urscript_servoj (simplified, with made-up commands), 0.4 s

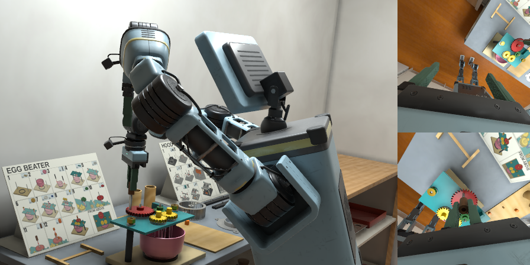R joints 124 34 -101 88 103 -87 13, 536 -185 1058, 0 0 -100, 65 -76 0, 20. L joints 152 31 -90 88 -53 112 -116, 406 161 1332, 0 0 -100, 0 -100 0, 110. Torso joints 464. Base. Camera -104 1510 1544, 24 -96 -16, -96 -26 9
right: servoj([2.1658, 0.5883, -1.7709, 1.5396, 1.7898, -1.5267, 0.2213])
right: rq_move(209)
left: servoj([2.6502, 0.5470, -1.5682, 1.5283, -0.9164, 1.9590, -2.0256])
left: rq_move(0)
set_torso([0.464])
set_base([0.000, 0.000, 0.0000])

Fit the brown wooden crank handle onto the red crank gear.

right: servoj([2.1528, 0.5893, -1.7740, 1.5447, 1.7792, -1.5153, 0.2247])
right: rq_move(255)
set_base([0.000, 0.000, -0.0002])
